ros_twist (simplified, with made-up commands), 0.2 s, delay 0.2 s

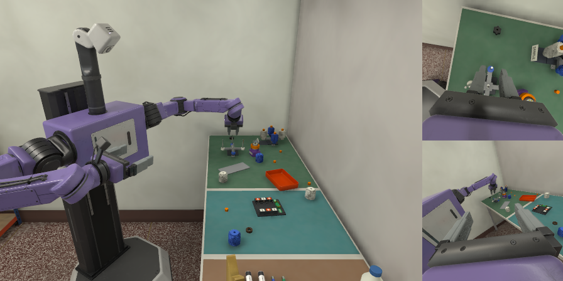R 362 -120 307, -3 100 -7, 99 2 -12, 94. L 297 640 113, -27 46 -85, 87 49 -1, 32. Camera 948 -638 667, -49 78 -39, 85 52 -1

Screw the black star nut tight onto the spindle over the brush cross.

right_twist: {linear: {x: 0.000, y: 0.000, z: 0.000}, angular: {x: 0.00, y: 0.00, z: 0.00}}
right_gripper: {position: 0.094}
left_twist: {linear: {x: -0.094, y: 0.170, z: -0.018}, angular: {x: -0.57, y: -0.31, z: -0.05}}
left_gripper: {position: 0.054}
